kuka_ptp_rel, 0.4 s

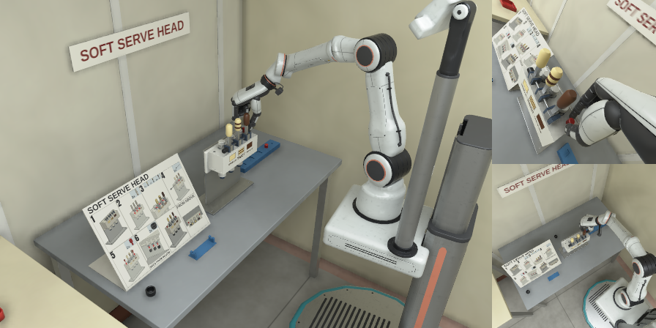R joints 21 13 104 30 50 -89, 644 -96 288, 4 1 -100, 89 46 4, 3, tips 22 50 176, 22 82 178, 9 65 89, -15 61 80, -31 59 72. Torso joints 529. Base. Camera -150 1302 1128, 41 -74 -53, -87 -50 1

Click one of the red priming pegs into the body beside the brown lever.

PTP_REL {A1 0.01, A2 0.25, A3 0.29, A4 0.56, A5 -0.45, A6 -0.46}
GRIP(0.0)
